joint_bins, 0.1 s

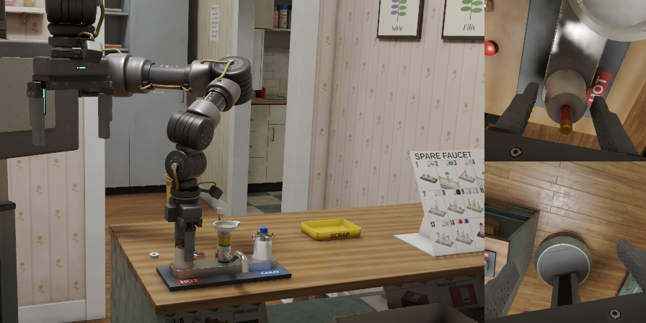R joints 130 6 -128 71 -74 47 148, 599 -157 397, 0 0 -100, 0 -100 0, 110. L joints 93 33 -118 114 -65 -8 -128, 453 238 70, 0 0 -100, 90 -44 0, 60. Torso joints 766. Base. Camera 1433 -717 550, -64 75 -19, 76 65 4

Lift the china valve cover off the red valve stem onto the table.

128 128 128 128 128 128 128 255 128 128 128 128 128 128 128 85 128 128 128 128
